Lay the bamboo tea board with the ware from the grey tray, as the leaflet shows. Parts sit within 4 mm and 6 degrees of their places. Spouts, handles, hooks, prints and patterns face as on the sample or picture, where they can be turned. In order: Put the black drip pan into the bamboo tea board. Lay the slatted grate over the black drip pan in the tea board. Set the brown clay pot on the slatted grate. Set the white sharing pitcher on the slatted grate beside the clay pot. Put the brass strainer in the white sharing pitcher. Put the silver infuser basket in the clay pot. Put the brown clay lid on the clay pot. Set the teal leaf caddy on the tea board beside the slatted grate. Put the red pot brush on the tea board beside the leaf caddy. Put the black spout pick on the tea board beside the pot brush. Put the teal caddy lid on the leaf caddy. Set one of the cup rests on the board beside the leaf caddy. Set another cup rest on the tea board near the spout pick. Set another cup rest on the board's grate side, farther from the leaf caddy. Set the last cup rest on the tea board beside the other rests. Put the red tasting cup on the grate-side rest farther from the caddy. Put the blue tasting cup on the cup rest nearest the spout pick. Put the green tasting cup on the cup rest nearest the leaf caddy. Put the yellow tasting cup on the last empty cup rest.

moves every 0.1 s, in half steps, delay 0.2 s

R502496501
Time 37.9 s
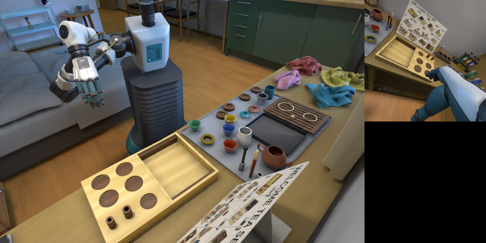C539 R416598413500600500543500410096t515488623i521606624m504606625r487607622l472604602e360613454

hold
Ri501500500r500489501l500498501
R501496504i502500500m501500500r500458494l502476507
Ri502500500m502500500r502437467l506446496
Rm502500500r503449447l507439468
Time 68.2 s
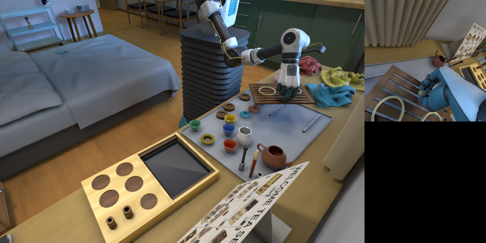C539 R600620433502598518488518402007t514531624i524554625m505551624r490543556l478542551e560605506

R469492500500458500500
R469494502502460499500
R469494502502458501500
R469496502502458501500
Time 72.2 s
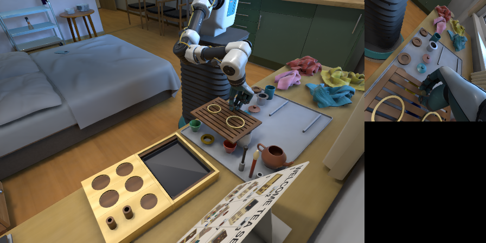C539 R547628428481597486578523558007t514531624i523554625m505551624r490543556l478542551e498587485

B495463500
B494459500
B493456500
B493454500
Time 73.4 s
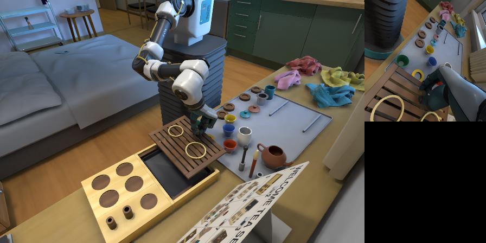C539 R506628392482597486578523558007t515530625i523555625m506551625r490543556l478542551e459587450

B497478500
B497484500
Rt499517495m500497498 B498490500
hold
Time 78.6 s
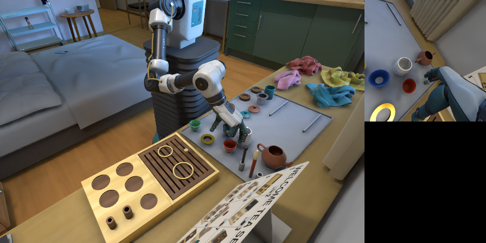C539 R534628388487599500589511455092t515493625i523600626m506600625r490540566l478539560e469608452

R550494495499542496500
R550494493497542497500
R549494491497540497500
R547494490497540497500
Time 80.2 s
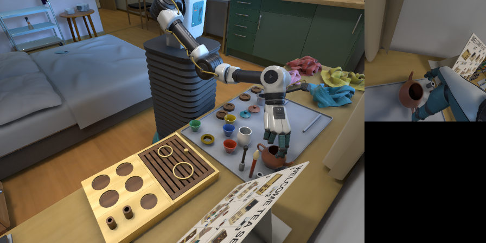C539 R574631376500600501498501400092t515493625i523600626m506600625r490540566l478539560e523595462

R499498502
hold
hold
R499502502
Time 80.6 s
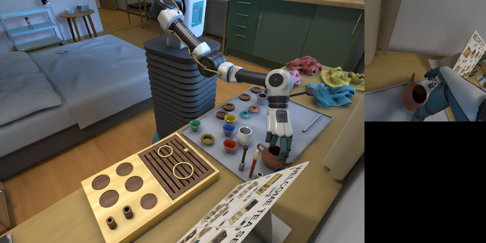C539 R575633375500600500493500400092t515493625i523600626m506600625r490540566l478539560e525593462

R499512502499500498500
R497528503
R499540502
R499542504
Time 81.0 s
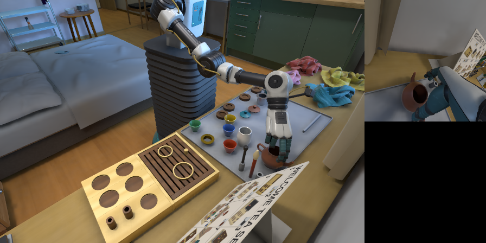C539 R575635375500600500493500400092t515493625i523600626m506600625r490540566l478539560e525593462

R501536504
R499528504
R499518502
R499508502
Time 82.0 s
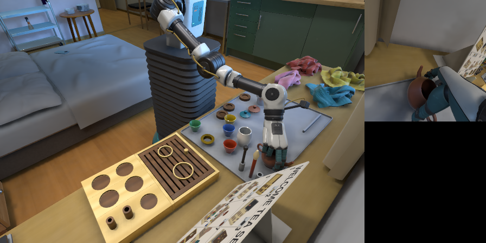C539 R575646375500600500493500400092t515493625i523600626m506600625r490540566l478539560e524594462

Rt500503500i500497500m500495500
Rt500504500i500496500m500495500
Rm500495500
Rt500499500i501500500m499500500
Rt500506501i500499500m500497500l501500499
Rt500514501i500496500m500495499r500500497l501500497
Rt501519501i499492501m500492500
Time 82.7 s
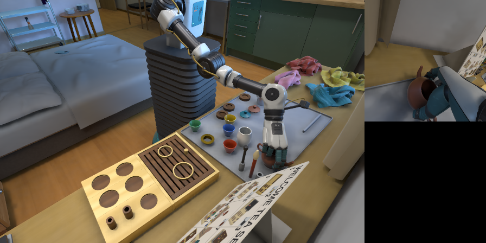C539 R575646375500600500493500400080t515498625i524593626m506592625r490540566l479539560e524594462

R499486502m500491500r500500497l501500497
R499466502t501517500i500491500m500490499r500500497l501500497
R491438506500496500500t500517500i500491500
R479410514500490500500r500500497l500500498
R462404522500482500500r500500497l500500498
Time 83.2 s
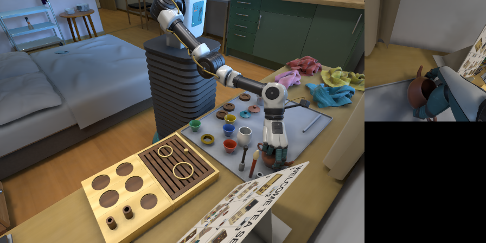C539 R575644375500600500493500400076t515501625i523592626m506592626r490540562l479539556e524595462

R446414529500474500500
R432432532501468502500r499501498l500501498
R422444533501464502500
R417454530500460500500
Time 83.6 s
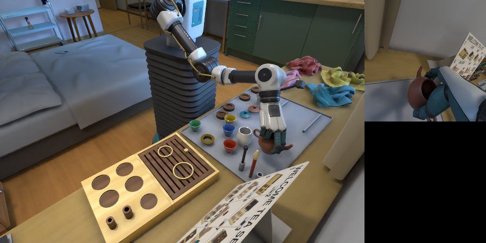C539 R568627379501600500504500400076t515500625i524592625m506591625r491540559l479539553e518601464

R415464524500458500500r500501498l500501499
R416472518500458500500
R416480512501458502500
R417486505501458502500r500502499l500501499
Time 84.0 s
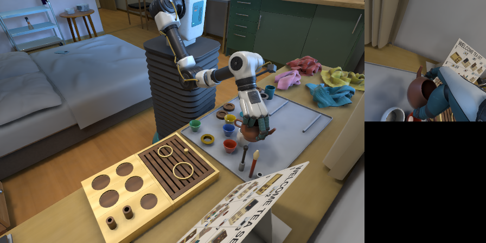C539 R552618384501600500530499405076t515500625i524592625m506591625r490541557l479540552e502610462

R419490501500458500500
R422492496502458499500
R423496489502458499500
R423500483502458499500
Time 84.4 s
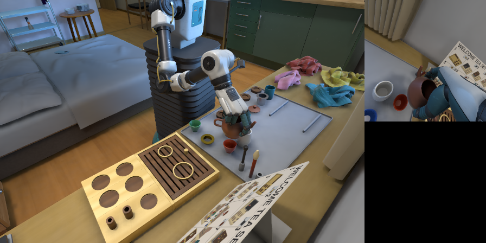C539 R536616385500600499557499418076t515500625i524592625m506591625r490543556l478542551e473610454

R424504477502458499500
R426506470502458499500
R426508462500458500500
R428512453499460498500
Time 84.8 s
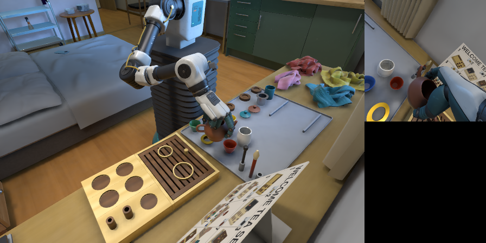C539 R521617383499600500579501438076t515500625i524592625m506591625r490543556l478542550e441591445

R428516445499460498500
R429522442500462500500
R435530443500462500500
R442538445500464500500
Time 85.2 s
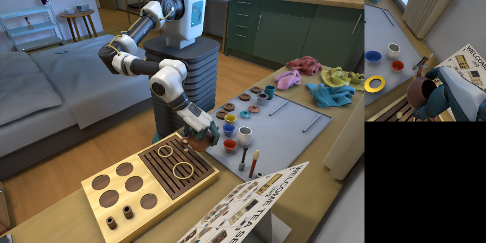C539 R506621373499600500593501463076t515500625i524592625m506591625r490543556l478542550e431574442

R459542461500472500500
R474540478498482501500
R487526491498490501500
hold
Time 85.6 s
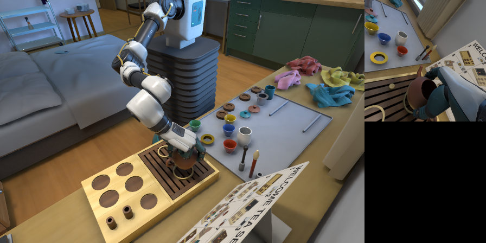C539 R494629362500600501599500486076t515500625i524592625m506591625r490543556l478542550e444581438

hold
R499494504
hold
R499498504501500502500
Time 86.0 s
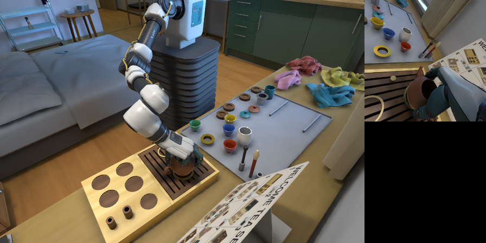C539 R493633360500600501600500491076t515500625i524592625m506591625r490543556l478542550e449583437

R502504506503500503500
R502510508
R500512506
R497510505
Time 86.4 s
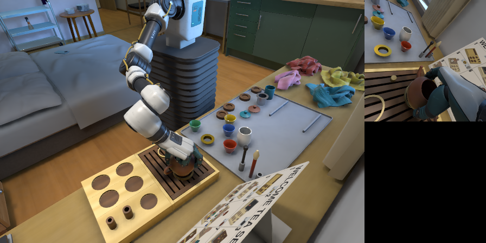C539 R493634361499600501600501491076t515500625i524592625m506591625r490543556l478542550e450583437

R499506504
R501504504
hold
hold
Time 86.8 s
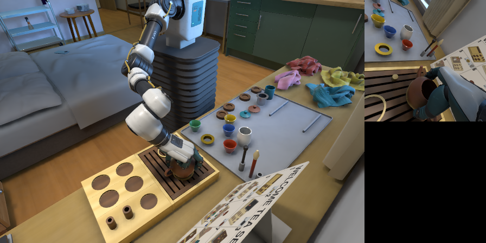C539 R493637361499600502600502490076t515500625i524592625m506591625r490543556l478542550e451584437

Rt501515501i499493501m500492500
Rt501506500i500497500m500497500
Rt500499500i500501500m500501500
Rt500497500i500503500m500503500
Rt500496500i500505500m500504500
Rt500494500i500507500m500509500r500498504l500499503
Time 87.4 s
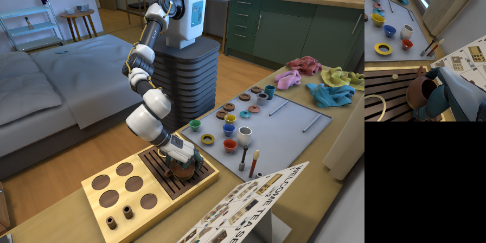C539 R493637361499600502600501490078t515499624i524593625m507592625r490543556l478542550e452585437

Rt500496500i500505500m500507500
Rm500504500r500498507l501498506
Rl500499503
hold
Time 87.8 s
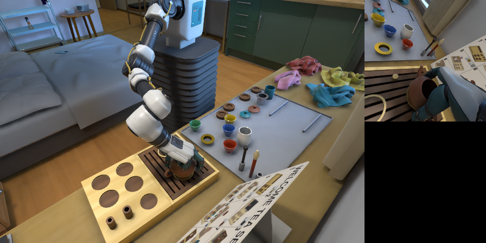C539 R493637361499600502600502490092t515493624i524600625m507600625r490541559l478541553e452585437

Rr500500502l500500502
R499482504r500500503
R499466504r500500503
R509448510500498500500l500500502
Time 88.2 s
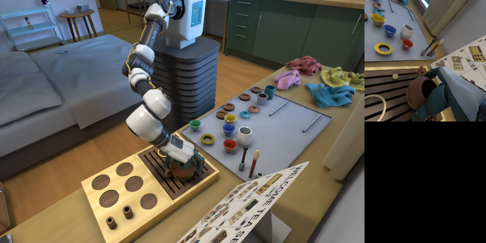C539 R493637361499600502600502490093t515493624i524601625m507601625r490541563l478540556e452585437

R522438519500496500500
R547440535500492500500l501500501
R571452552500486500500l501499501
R587470564500484500500
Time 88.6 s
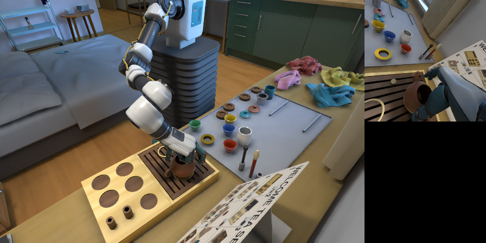C539 R495629362498600502600502492093t515493624i524601625m507601625r490541566l478540559e448582437

R592482565499482498500
R594492566499482498500
R593496564499482498500
R592504567500482500500
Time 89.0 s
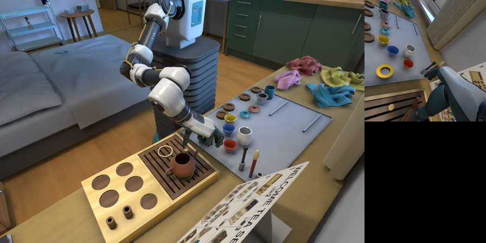C539 R511622373498600501600502502093t515493624i524601625m507601625r490540566l479539560e450586438

R592506567499482498500
R592510565499482498500
R591514563499482498500
R589518561500484500500
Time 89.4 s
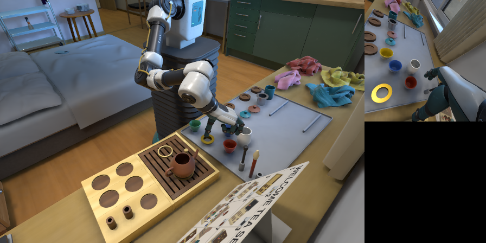C539 R530623386499600501599501515093t515493624i524601625m507601625r490540566l479539560e463596441

R584524561500484500500
R567526549498488499500
R544526534498492499500
R521516515500496500500
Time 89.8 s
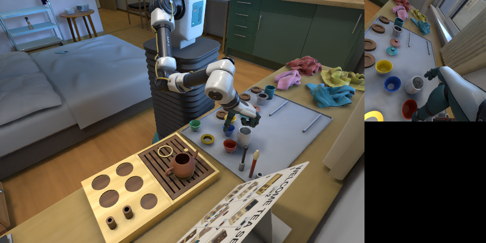C539 R548628398499600501596500527093t515493624i524601625m507601625r490540566l479539560e480604448

R506506507
hold
hold
hold
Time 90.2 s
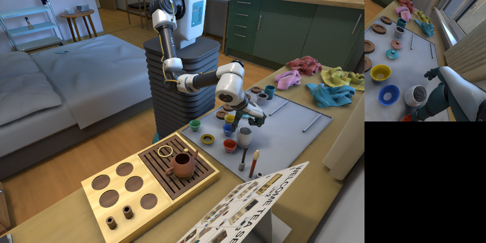C539 R554632402499600501595500530093t515493624i524601625m507601625r490540566l479539560e486606451

R501502502498500499500t500509500i500490500m500490500
R502512501t500512500i500488500m500488500
R502528501t500511500i500489500m500488500
R501538502t500503500i500496500m500495500
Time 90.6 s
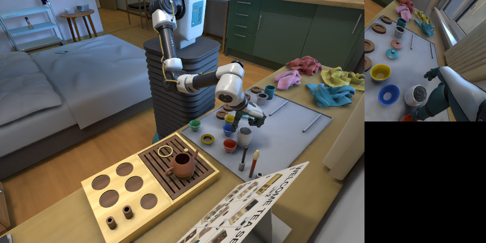C539 R554633402500600500595500530082t515498625i524594626m507595625r490540566l479539560e486607452

R499536502t500504500i500497500m500496500
R499526502t501508500i500496500m500496500r500500499l500500499
R501512502t500503500i500498500m500499500r500499500l500501500
Rt500508500i500495500m500495500r500500499l500500499
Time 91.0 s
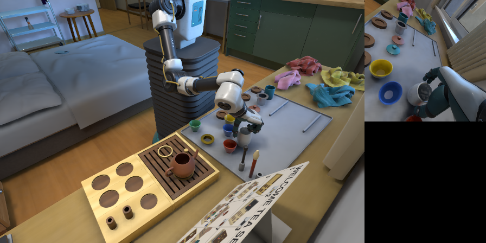C539 R554640402500600500595500530066t515506625i524587626m507587625r490540566l479539560e486608453

Rt500498500i500501500m500501500r500500501l500500501
hold
hold
Rt500503500i500496500m500495500
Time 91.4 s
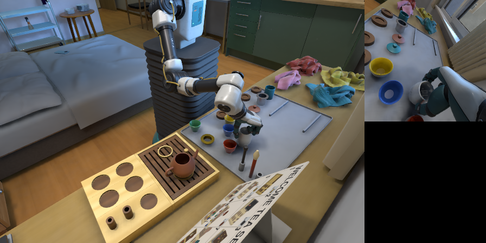C539 R554641402500600500595500530058t515511625i524584626m506584625r490540566l479539560e486609454

Ri500496500m500495500
Ri500496500m500495500
Rt500504500i500495500m500495500l500500499
Ri500495500m500495500
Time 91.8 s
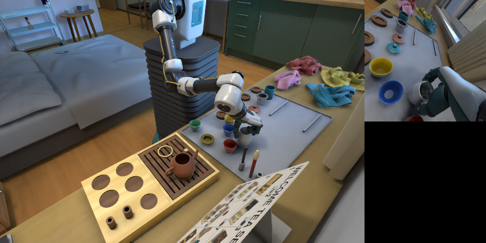C539 R554641402500600500595500530055t515512625i524582626m506581625r490540567l479539560e486609454

Rt500499500i500495500m500501500
Rt500504499i500499499m500499499r500500499
Rt500510499i499498499m500497499r500500497l501500498
Rt501515498i499496499m500494499
Rt501513499i499494500r500500497l501501497
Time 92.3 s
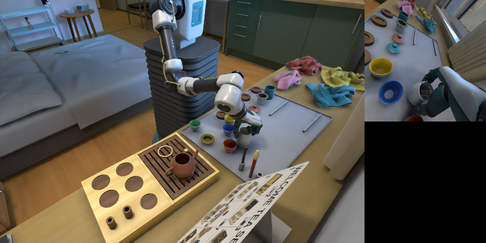C539 R555641402500600500595500530053t515511625i524579626m506580625r490540566l478539559e486609454

R499488502t501513499i500492500m500492499r500500497
R499474502r500500497l501500498
R497454497500504500500r500500497l500500498
R495434487499508498500r500500497l500500498
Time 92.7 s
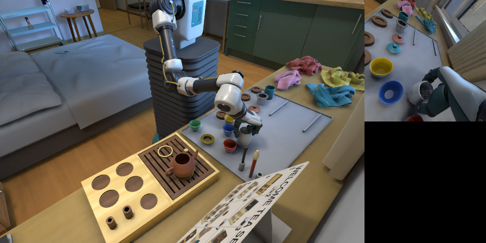C539 R554641402500600500595500530050t515514624i524579626m507579625r490540562l479540556e486609454

R488428476500516500500
R483436467500524500500t501514498r500501497l500501498
R483454465500524500500
R487472473500520500500
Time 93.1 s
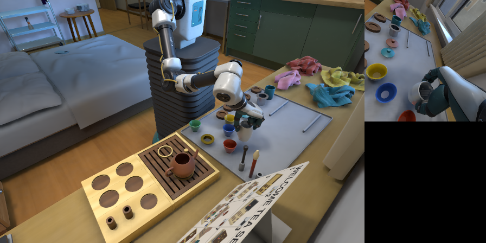C539 R553629398500600500597500523050t515513625i524578626m507578625r491540559l479540554e484606450

R494484485500512500500r499501499l500501498
R498492494
hold
R499496502r500501499
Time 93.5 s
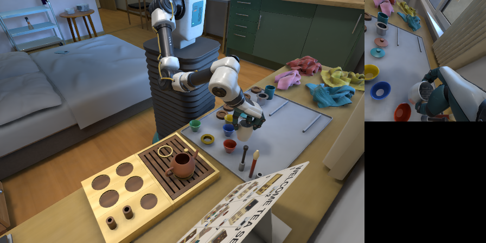C539 R551624393500600500599500511050t515513624i524579626m507578625r490541557l478541551e482603447

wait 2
B497497497
B491491492
B485483487
B479477482
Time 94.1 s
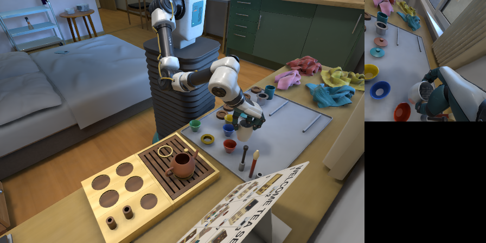C539 R550624392500600500599500510050t515513624i524579626m507578625r490542556l478542551e481603447

B474473478
B471470476
B469468474
B469468473
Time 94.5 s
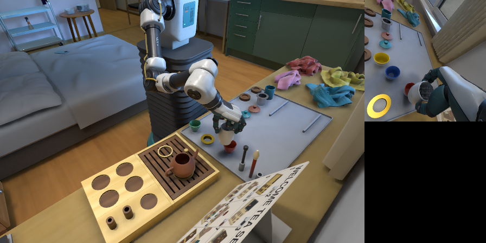C539 R529624388500600500600500505050t515513624i524579626m507578625r490542556l478542551e463603446

B470469474
B472471476
B475474479
B480479483
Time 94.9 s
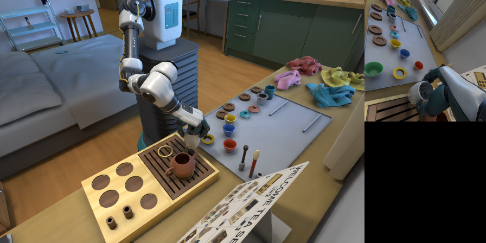C539 R498624385500600500600500498050t515513624i524579626m507578625r490542556l478542551e437603448

B487485488
B493493494
hold
hold
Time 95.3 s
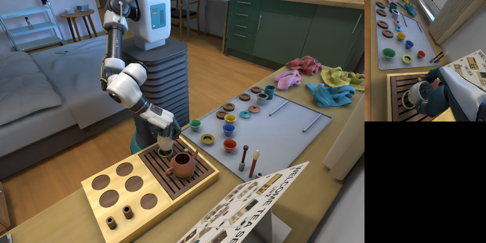C539 R476624384501600500600499492050t515513624i524579626m507578625r490542556l478542551e420603449

hold
hold
hold
hold
